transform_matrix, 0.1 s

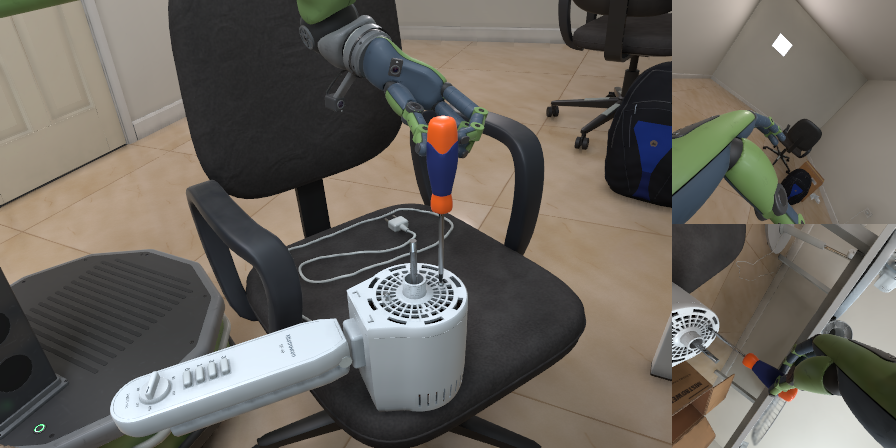R 62 -772 768, -88 -45 -15, 47 -84 -25, 20, tips 27 49 145, 24 87 145, 6 82 147. L 533 -86 1014, 38 -88 -27, -92 -36 -12, 118, tips 15 27 141, 23 -110 144, 6 -110 144. Camera -432 -980 987, 72 47 -52, 50 -86 -10
right matrix: 0.012 0.473 -0.881 0.062 0.293 -0.844 -0.449 -0.772 -0.956 -0.253 -0.149 0.768; gripper: 0.020; thumb: 0.027 0.049 0.145; index: 0.024 0.087 0.145; middle: 0.006 0.082 0.147
left matrix: -0.005 -0.924 0.382 0.533 -0.295 -0.363 -0.884 -0.086 0.956 -0.117 -0.271 1.014; gripper: 0.118; thumb: 0.015 0.027 0.141; index: 0.023 -0.110 0.144; middle: 0.006 -0.110 0.144

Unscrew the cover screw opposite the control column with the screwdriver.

right matrix: -0.004 0.530 -0.848 0.061 0.302 -0.808 -0.506 -0.771 -0.953 -0.258 -0.157 0.765; gripper: 0.006; thumb: 0.028 0.089 0.131; index: 0.023 0.063 0.142; middle: 0.006 0.066 0.142
left matrix: -0.005 -0.925 0.381 0.533 -0.295 -0.363 -0.884 -0.087 0.956 -0.116 -0.271 1.014
